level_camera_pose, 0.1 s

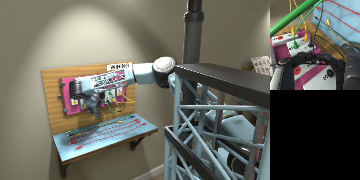R -228 417 1129, 28 53 80, -43 81 -39, 3, tips 0 -15 157, 30 95 176, 0 11 158, -30 95 176. Base. Camera 1342, 0 29 96, 100 1 0
R443604532528553580457581461003t500500500i500500500m500500500r500500500 B500500500

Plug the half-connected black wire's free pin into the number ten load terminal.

R443604535528553580457581460000t500515492i500501500m500477486
